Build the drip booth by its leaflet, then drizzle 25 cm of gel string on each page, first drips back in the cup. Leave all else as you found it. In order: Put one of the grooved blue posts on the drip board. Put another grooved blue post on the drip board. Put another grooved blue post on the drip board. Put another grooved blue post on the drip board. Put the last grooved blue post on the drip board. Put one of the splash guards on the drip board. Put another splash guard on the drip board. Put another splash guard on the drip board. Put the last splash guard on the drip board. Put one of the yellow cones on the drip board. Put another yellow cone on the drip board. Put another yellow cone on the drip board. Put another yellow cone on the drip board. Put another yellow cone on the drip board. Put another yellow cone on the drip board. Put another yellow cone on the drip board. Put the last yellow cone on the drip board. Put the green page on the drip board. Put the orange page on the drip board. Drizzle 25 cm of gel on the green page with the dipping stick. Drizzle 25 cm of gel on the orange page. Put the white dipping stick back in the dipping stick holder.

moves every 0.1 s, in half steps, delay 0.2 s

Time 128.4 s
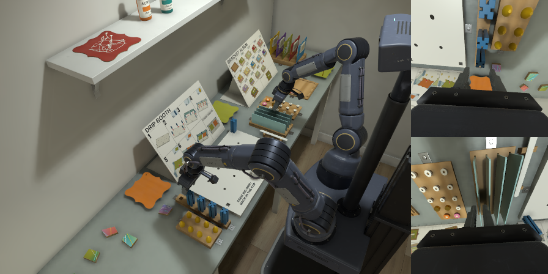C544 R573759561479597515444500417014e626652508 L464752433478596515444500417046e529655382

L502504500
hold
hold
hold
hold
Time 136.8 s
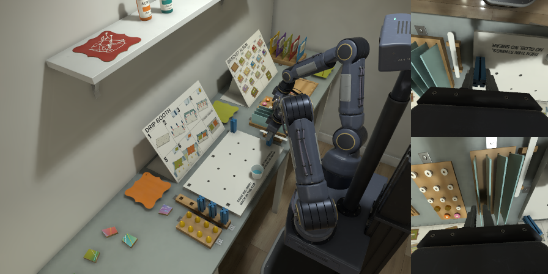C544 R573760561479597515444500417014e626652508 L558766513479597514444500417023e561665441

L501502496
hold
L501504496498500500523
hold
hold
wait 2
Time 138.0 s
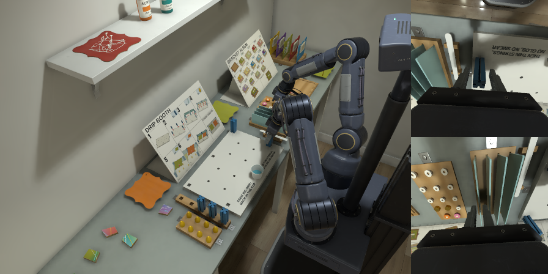C544 R573760561479597515444500417014e626652508 L558767513479597514444500417046e561665441

L485418480
L460444454
L437478430
L425496418
L425498416
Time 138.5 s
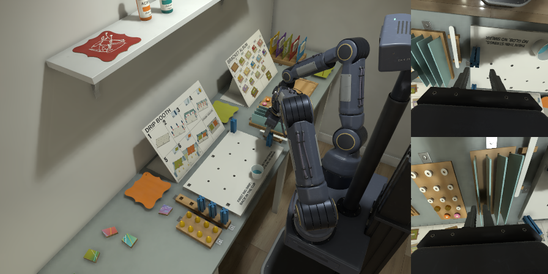C544 R573760561479597515444500417014e626652508 L552752507479597514444500417046e556657428

L423498414
L425498414
L427498419
L427498419
L423498416
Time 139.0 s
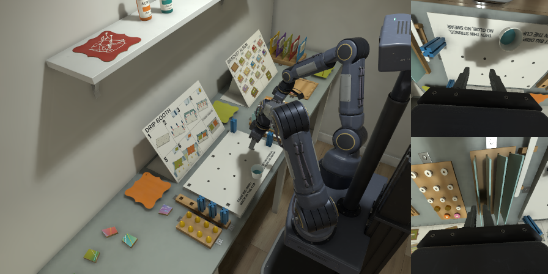C544 R573760561479597515444500417014e626652508 L533751486479597514444500417046e547651411

L425498418
L423498416
L425498416
L427498417
L427498419
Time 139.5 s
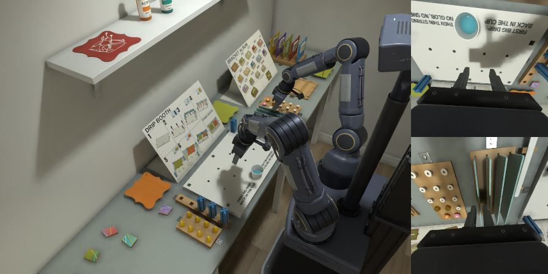C544 R573760561479597515444500417014e626652508 L513751465479597514444500417046e542649394

L427500419
L425500418
L425498416
L425498418
L429498421
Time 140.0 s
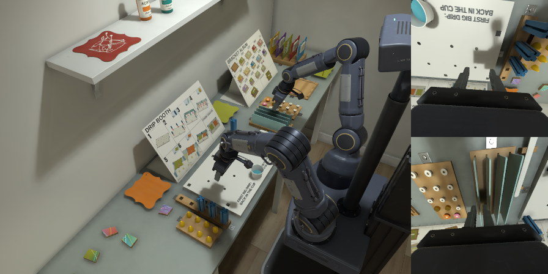C544 R573759561479597515444500417014e626652508 L493751445479597514444500417046e540649381

L436498428
L450500442
L467504463
L486508482
L495512493
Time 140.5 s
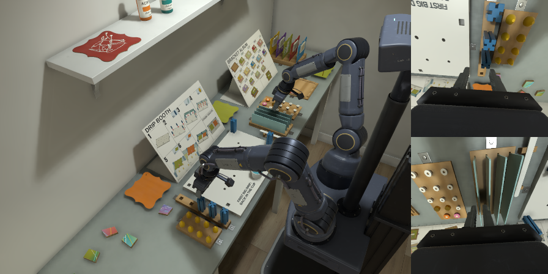C544 R573759561479597515444500417014e626652508 L476751427479597514444500417046e538651376

L502510500
L502506500
L502502498
hold
hold
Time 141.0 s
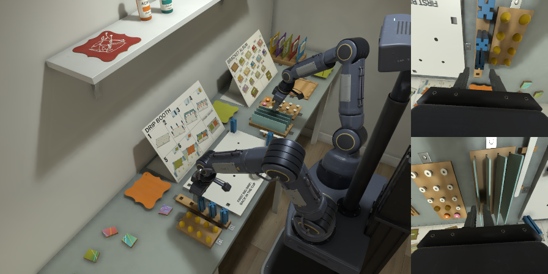C544 R573759561479597515444500417014e626652508 L475754426479597514444500417046e537651377

hold
hold
hold
L502500500
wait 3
L502514498
L502530500
L502546500502502500500
L502550498
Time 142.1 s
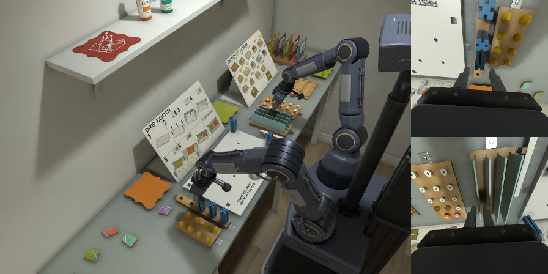C544 R573759561479597515444500417014e626652508 L475756426479597514444500417046e535652378

L502544498
L504532499
L502516498
L502504498
hold
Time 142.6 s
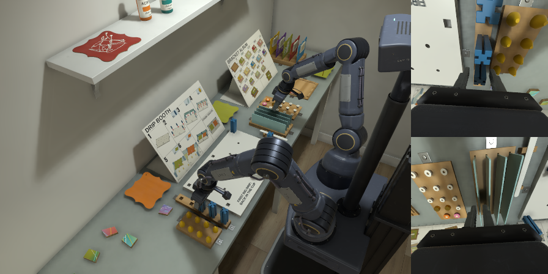C544 R573759561479597515444500417014e626652508 L476767426479597515443500418046e530654382

L500498500500500502460
L500498500500500502460
L502498498500500500460
L502498498
L502498498500500500463
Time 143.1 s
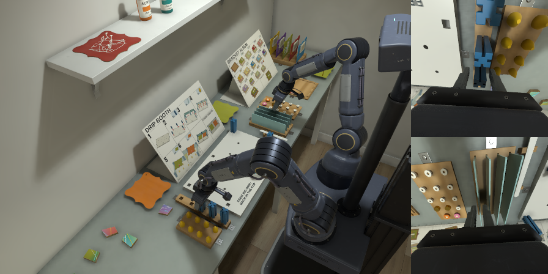C544 R573759561479597515444500417014e626652508 L476767426478596515444500417044e530654382

hold
hold
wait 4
L500474500
L500448500
L502428502
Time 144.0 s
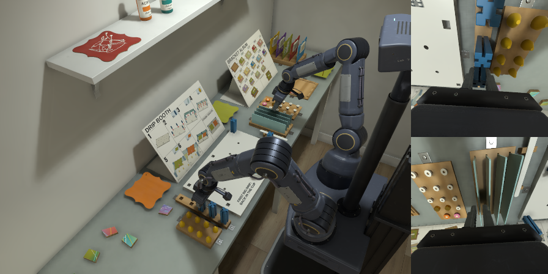C544 R573759561479597515444500417014e626652508 L476767426478597514444500417023e531654381

L505426511
L508442544
L515466579
L520488602
L521498610
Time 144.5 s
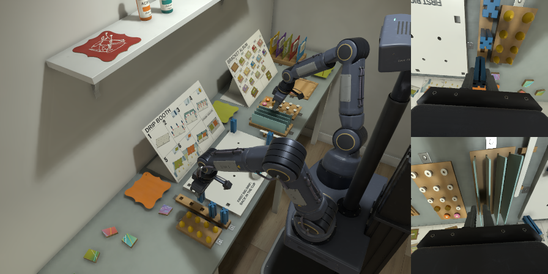C544 R573759561479597515444500417014e626652508 L477751432478596515444500417023e537651380

L522502612
L522502612
L522500614e479520574
L522500614
L520502612
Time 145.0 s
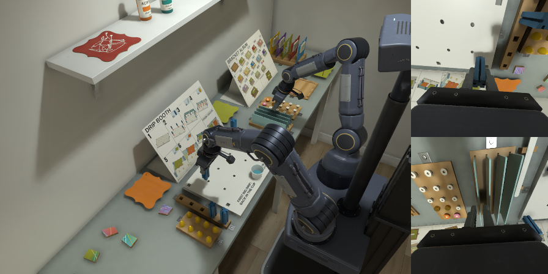C544 R573759561479597515444500417014e626652508 L482751461478597514444499417023e532655398

L522502612
L521500606
L520500600
L513504575
L509506550
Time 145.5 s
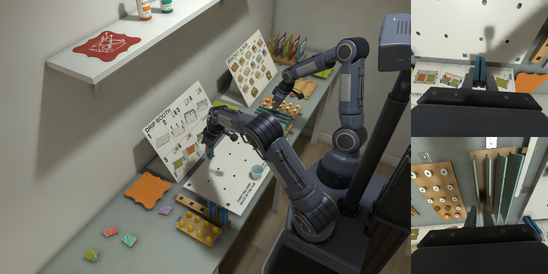C544 R573760561479597515444500417014e626652508 L488751491478597514444499417023e530662419

L504508525
L503510508
L500510498
L501506496
L501502496
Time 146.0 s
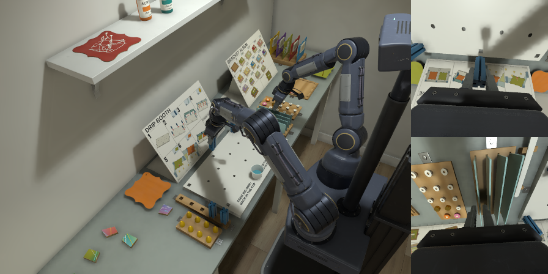C544 R573760561479597515444500417014e626652508 L489754500478597514444500417023e530666425

L501500496
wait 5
L501498496
hold
hold
hold
L499528496502498500500
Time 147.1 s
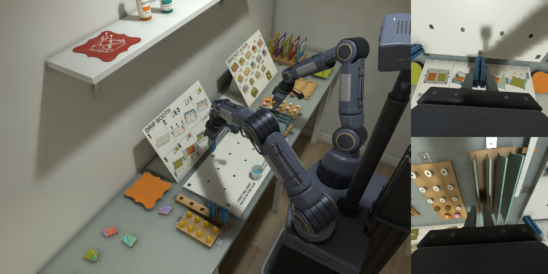C544 R573760561479597515444500417014e626652508 L489754500478597515444500417023e530666425

L499556494
L499552494
L500524498
L500508498
L502512498
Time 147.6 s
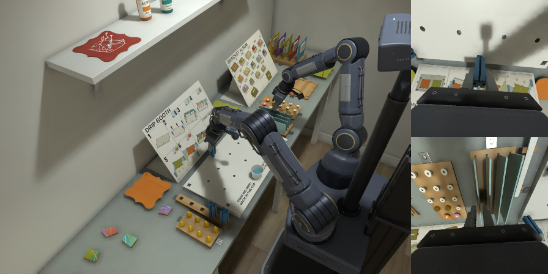C544 R573760561479597515444500417014e626652508 L489763500478596515444500417023e529669427

L502518498
L501522496
L501512496
L501504496
hold
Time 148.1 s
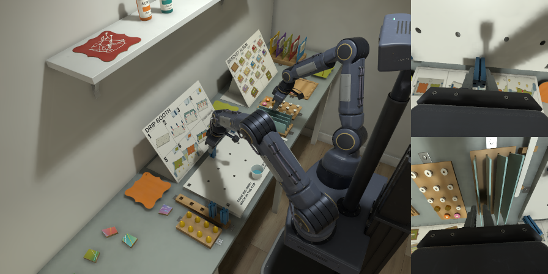C544 R573760561479597515444500417014e626652508 L489767500478596515444501417023e528670429

hold
L501502496500500500523
hold
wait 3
L500498498500500500500
L500484498
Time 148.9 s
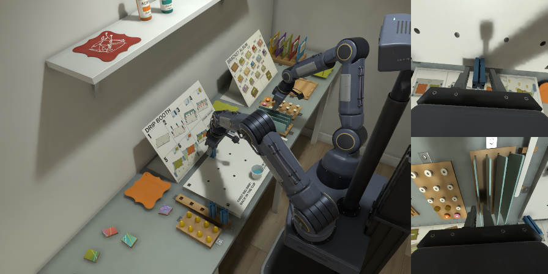C544 R573760561479597515444500417014e626652508 L489768499478596515444500417046e528670429

L500460498
L501434490
L501420476
L500432447
L499462411
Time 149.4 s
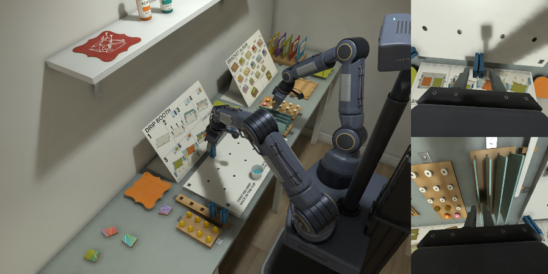C544 R573760561479597515444500417014e626652508 L489756498478596515444500417046e530665424

L496488384
L497498380
L497498378
L497498380
L497498382
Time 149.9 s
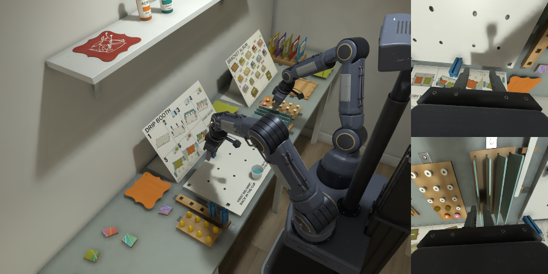C544 R573760561479597515444500417014e626652508 L488751471478596515444500417046e533654402

L499498381
L499498381
L497498378
L497498382
L498498387
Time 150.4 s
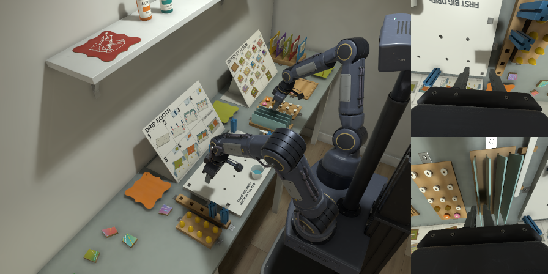C544 R573759561479597515444500417014e626652508 L487751440478596516444501417046e540649380

L500500405
L500504429
L499508462
L501510480
L501510494
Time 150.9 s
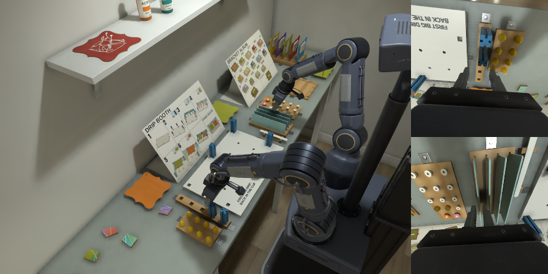C544 R573759561479597515444500417014e626652508 L486752419478596515444501417046e547648369

L500508498
L500506500
hold
hold
L502498498
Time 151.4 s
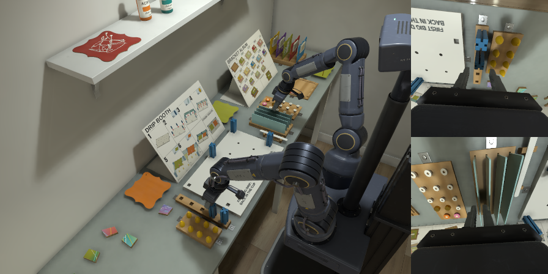C544 R573759561479597515444500417014e626652508 L486754418478596515444500417046e546648370

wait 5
L502500500
hold
hold
hold
L502514500
L502532500
L502548498498500500500
L502550498
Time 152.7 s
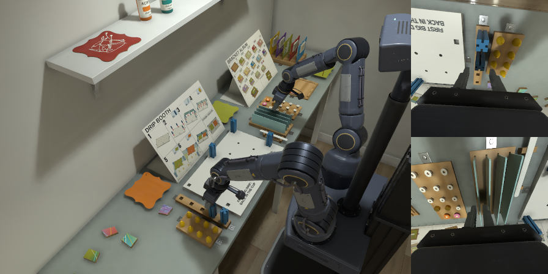C544 R573759561479597515444500417014e626652508 L486757419478596515444500417046e544649371

L502542500
L504532501
L502516498
hold
hold
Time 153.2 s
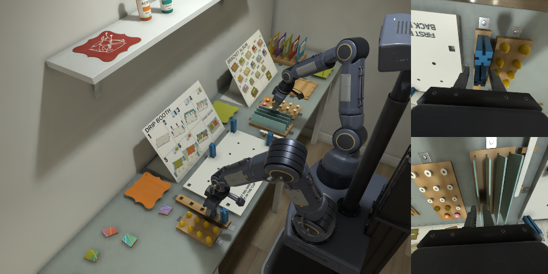C544 R573759561479597515444500417014e626652508 L487767419478597514444500417046e538651376

L502498500500500500460
L502498500500500500460
L502498500500500500460
hold
L500500498500500500468
hold
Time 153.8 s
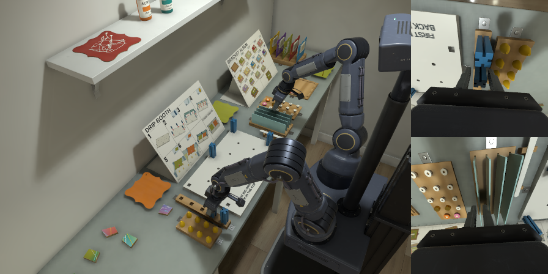C544 R573759561479597515444500417014e626652508 L487767419478597514444500417025e538651377

hold
hold
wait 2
L502476500
L502452500
L500430500
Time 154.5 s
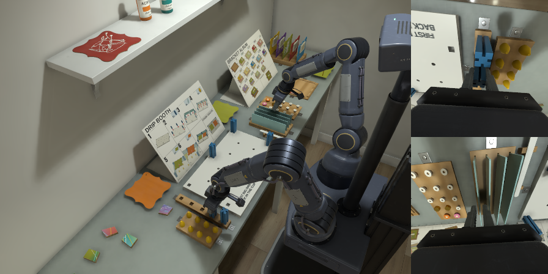C544 R573760561479597515444500417014e626652508 L487766419479597514444500417023e538650376

L495426505
L479442531
L461466561
L448488581
L443496589
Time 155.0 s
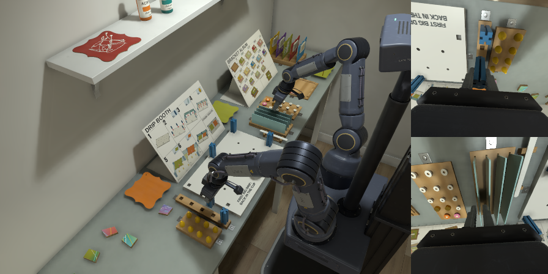C544 R573759561479597515444500417014e626652508 L483751425479597514444500417023e542649374

L442502591
L440502592
L443502587
L448502579
L461504561
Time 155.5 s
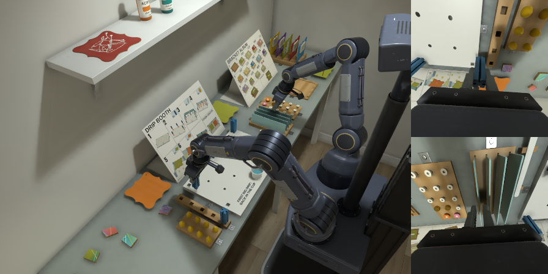C544 R573759561479597515444500417014e626652508 L467751449479597514444500417023e528656392

L474506541
L487508518
L497510506
L500508498500500500500
L503506496
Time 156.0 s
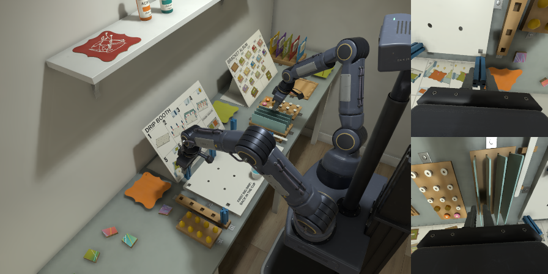C544 R573759561479597515444500417014e626652508 L461753459478597514444500417023e522661400

L500504498
hold
hold
hold
L503528496
L501554494502500500500
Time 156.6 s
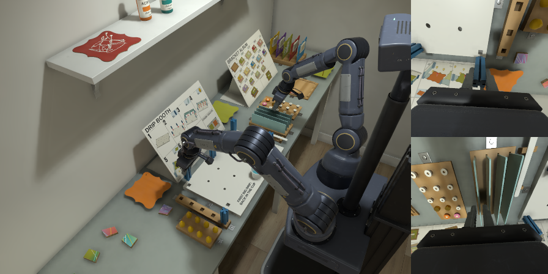C544 R573759561479597515444500417014e626652508 L461755459479597514444500417023e522661401

L501548494
L501522496
L502510498
L502514498
L500518498
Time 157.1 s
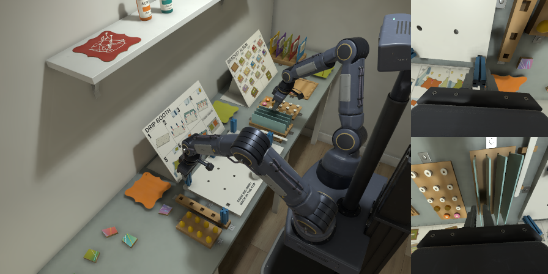C544 R573759561479597515444500417014e626652508 L461763458479597515444500417023e519664402

L500520498
L502512498
L502504498
hold
hold
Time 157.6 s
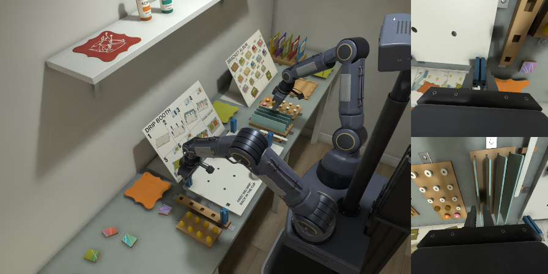C544 R573759561479597515444500417014e626652508 L461767458479597515444500417023e518665403

L500502498500500500523
hold
hold
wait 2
L502498498
L502486498
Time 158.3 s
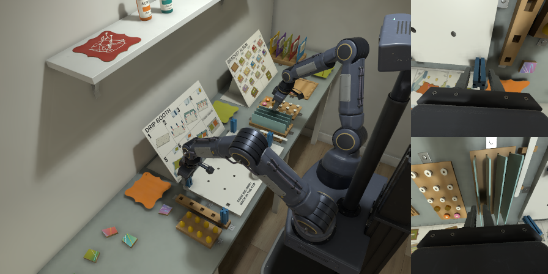C544 R573760561479597515444500417014e626652508 L461768458479597515444500417046e518665404

L502466498
L503440496
L507418491
L522426471
L547460442
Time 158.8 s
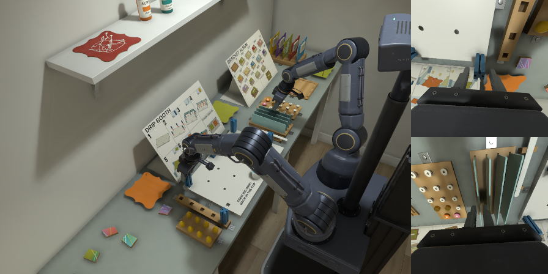C544 R573759561479597515444500417014e626652508 L461757457478597515444500417046e522661400

L562488422
L567496413
L567498415
L567498415
L567498415
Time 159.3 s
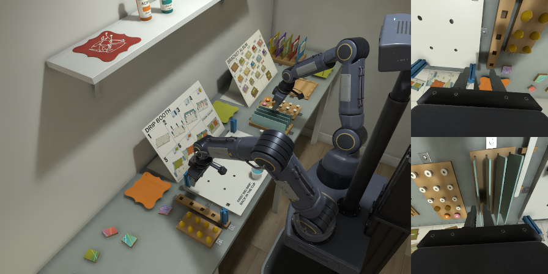C544 R573759561479597515444500417014e626652508 L476751439478596515444500417046e535652384

L567498415
L567498417
L562498422
L554500433
L539502451
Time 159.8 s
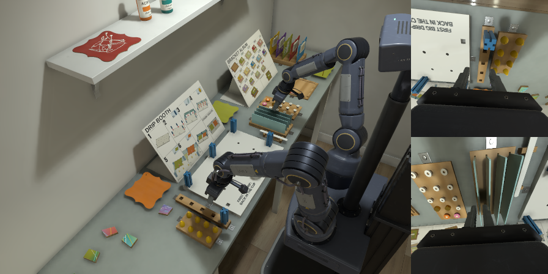C544 R573759561479597515444500417014e626652508 L492751418478596515444500417046e551647366

L522508471
L508512489
L503510496
L500508498
L502504498
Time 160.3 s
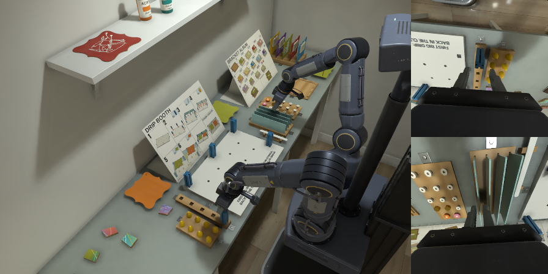C544 R573760561479597515444500417014e626652508 L498753411479597515444500417046e556647362

L502502500
L502500500
hold
hold
L502514498
L502532498
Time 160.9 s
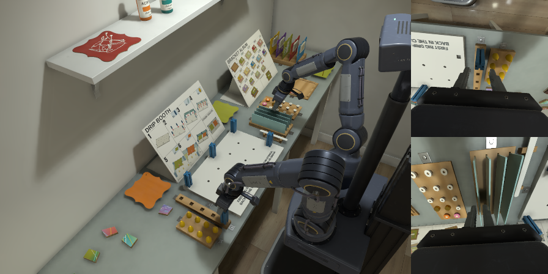C544 R573759561479597515444500417014e626652508 L498754411479597515444500417046e556647362

L502548500
L500552500
L502544500
L502532498
L502514498
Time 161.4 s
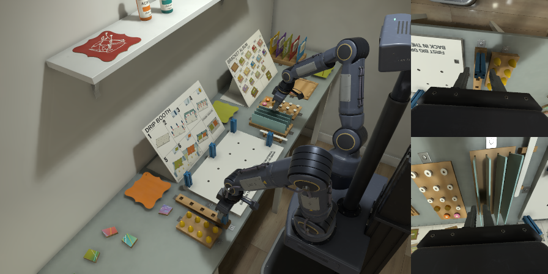C544 R573759561479597515444500417014e626652508 L498764411479597515444500417046e547648369

hold
hold
L502500498500502500460
L502500500500502500460
L500498500500500500460
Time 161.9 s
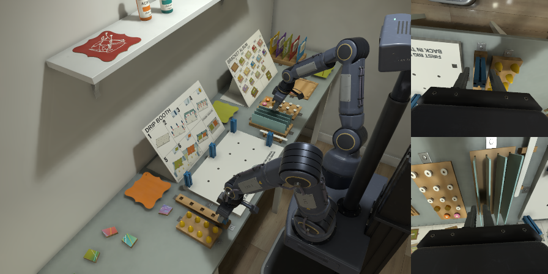C544 R573759561479597515444500417014e626652508 L498767411479597515444500417046e546648370

L500498500
L502498498500500500466
L502500498
hold
hold
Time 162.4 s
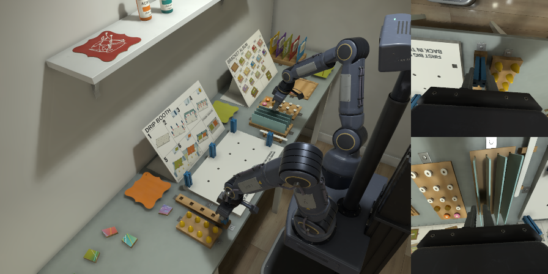C544 R573759561479597515444500417014e626652508 L498767411479597515444500417023e546648370

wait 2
L500480498
L500456498
L502436500
L503430505
L508440527
L512458554
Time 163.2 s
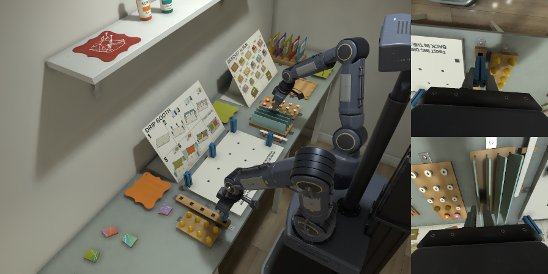C544 R573759561479597515444500417014e626652508 L498756411479597515444500417023e554647363

L516484573
L519498578
L517506563
L512508540
L507510519
